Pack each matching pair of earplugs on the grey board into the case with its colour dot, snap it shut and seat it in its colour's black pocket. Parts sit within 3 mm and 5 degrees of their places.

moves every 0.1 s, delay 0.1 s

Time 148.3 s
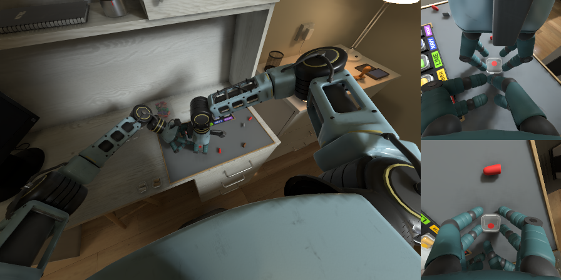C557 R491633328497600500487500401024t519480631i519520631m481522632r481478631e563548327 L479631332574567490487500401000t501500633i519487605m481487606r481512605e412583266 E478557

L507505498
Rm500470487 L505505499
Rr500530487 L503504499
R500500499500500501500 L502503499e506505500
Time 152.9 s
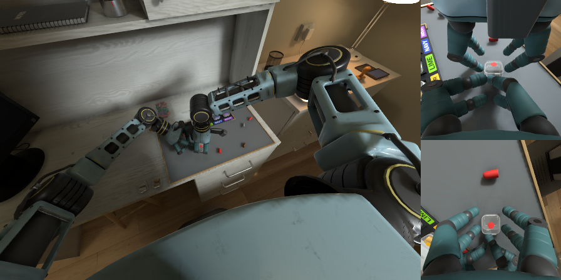C557 R492631328499600500486500401035t519475631i519526631m481526631r481474631e563547326 L481633331574567489486499401000t501500632i519487605m481487606r481512605e414585265 E478557

Rt500509498i500487497m500487497r500513497
R500500499500500502500t500514495i500478492m500479493r500521493
R502500499501500508500t500513495i500479492m500478492r500522492
R504500498502500516500t500495502i500507503m500499501r500500501 L501500499
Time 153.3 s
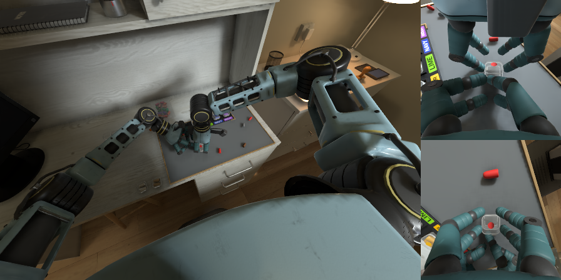C557 R492631328497600500486499401004t519488627i519508626m481523630r481477631e565548326 L481633331574567489486500401000t501500632i519487605m481487606r481512605e414585265 E478557

R507499498504500525500i500515505r500500501 L503500498
R508499498505500531500
R508499498505500535500t500496501r500502500
R507500498505500535500m500497500 L501499499
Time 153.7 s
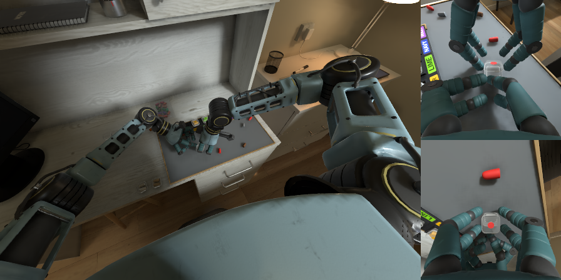C557 R493631327465594505486500401027t519478631i519522631m481524632r481475632e584551320 L482633330574567489486500401000t501500632i519487605m481487606r481512605e414585265 E478557

R506500498504500529500r500503499
R504500498503500522500m500497499r500504499 L500498499
R502500499502500513500m500497499 L499496499
Rm500496499 L499493498
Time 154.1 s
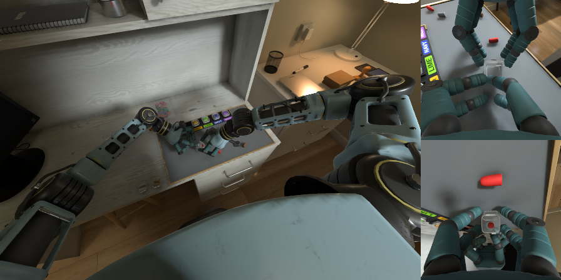C557 R494631327440580508486500401029t519478631i519523631m481524632r481476631e596555312 L482632330574567489486499401000t501500632i519487605m481487606r481512605e413585265 E478557

Rm500496499r500504499 L503494497
L508496495
Rr500505499 L510501495
Rm500495498 L509505496
